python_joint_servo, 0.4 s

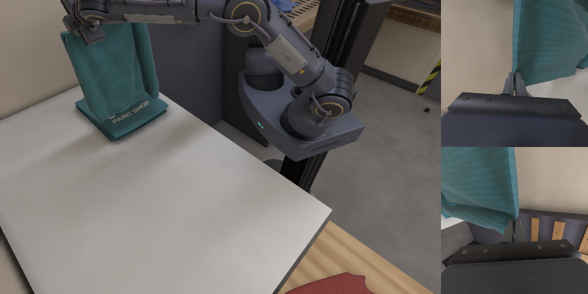R joints -36 20 -11 97 -73 86 18, 491 -266 434, 36 -77 -53, 22 -48 85, 4. L joints -34 58 -19 39 44 52 31, 667 -184 436, 36 -77 -53, -21 48 -85, 4. Torso joints 571. Base. Camera 564 627 756, -25 -61 -75, -93 37 0
right.servo_j([-0.624, 0.343, -0.186, 1.692, -1.273, 1.500, 0.310])
right.gripper.move(0.004)
left.servo_j([-0.600, 1.016, -0.335, 0.688, 0.772, 0.912, 0.545])
left.gripper.move(0.004)
torso.move(0.571)
base.move(0.000, 0.000, 0.000)

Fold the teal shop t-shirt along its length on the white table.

right.servo_j([-0.628, 0.342, -0.185, 1.693, -1.273, 1.506, 0.312])
right.gripper.move(0.000)
left.servo_j([-0.599, 1.014, -0.335, 0.689, 0.772, 0.912, 0.544])
left.gripper.move(0.000)
